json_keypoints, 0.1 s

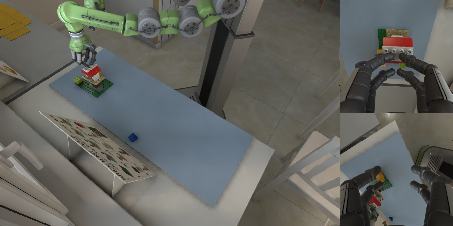R 596 -123 248, 0 0 -100, -98 -21 0, 59, tips 18 -38 146, 18 38 146, -18 38 146, -18 -38 146. L 687 83 186, 0 0 -100, 76 65 0, 8, tips 18 12 145, 18 -12 145, -18 -9 144, -18 9 144. Base. Camera 557 963 919, -20 -55 -81, -96 27 6
{"right": {"points": [596.1, -123.6, 368.2, 635.2, -115.2, 248.3, 557.6, -131.5, 248.1], "thumb": [18.4, -37.7, 146.4], "index": [18.4, 37.6, 146.4], "middle": [-18.4, 37.8, 146.1], "ring": [-18.4, -37.6, 146.2]}, "left": {"points": [686.5, 83.3, 306.2, 697.6, 92.6, 186.2, 676.3, 74.2, 186.1], "thumb": [18.4, 12.4, 145.1], "index": [18.4, -11.8, 145.1], "middle": [-18.4, -8.9, 144.2], "ring": [-18.4, 8.9, 144.2]}, "base": [0.0, 0.0, 0.000]}

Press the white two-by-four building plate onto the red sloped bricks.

{"right": {"points": [595.6, -123.5, 368.1, 634.8, -115.1, 248.2, 557.0, -131.5, 248.0], "thumb": [18.3, -37.2, 146.5], "index": [18.4, 37.7, 146.5], "middle": [-18.4, 38.1, 146.2], "ring": [-18.4, -37.8, 146.2]}, "left": {"points": [685.5, 84.3, 306.2, 701.9, 97.6, 186.3, 670.5, 70.4, 186.2], "thumb": [18.3, 18.5, 146.6], "index": [18.4, -18.6, 146.8], "middle": [-18.4, -18.2, 147.0], "ring": [-18.4, 18.3, 147.0]}, "base": [0.0, -0.1, 0.000]}
